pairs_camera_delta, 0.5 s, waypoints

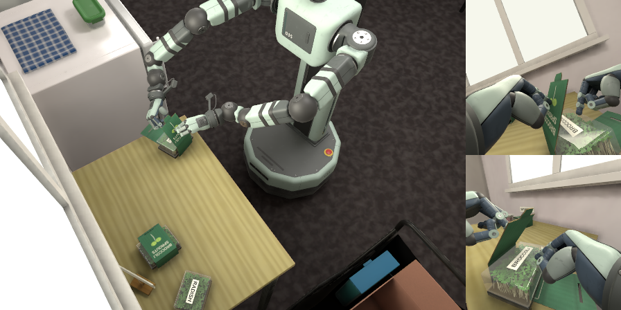R -249 -97 1497, 53 82 21, -61 54 -58, 0, tips 18 37 68, 14 41 105, 5 37 63, -9 34 55. L -200 -90 1441, -81 33 49, 45 -19 87, 0, tips 18 -37 67, 14 -41 105, 5 -37 62, -8 -34 55. Base. Camera 1297, 0 -52 -86

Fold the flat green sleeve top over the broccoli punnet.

R: position x=+0 y=+1 z=+2 rotation rx=+0.2 ry=+0.0 rz=+0.0 thumb thumb_x=+0 thumb_y=+0 thumb_z=+0 index index_x=-1 index_y=+0 index_z=+0 middle middle_x=+0 middle_y=-1 middle_z=+0 ring ring_x=+0 ring_y=+0 ring_z=+0 | L: position x=-8 y=+2 z=+13 rotation rx=-6.9 ry=+3.1 rz=+2.1 thumb thumb_x=+0 thumb_y=+0 thumb_z=+0 index index_x=+0 index_y=+1 index_z=-1 middle middle_x=+0 middle_y=+1 middle_z=+1 ring ring_x=+0 ring_y=+0 ring_z=+0 | base forward=+0 left=+0 turn_left=+0.0
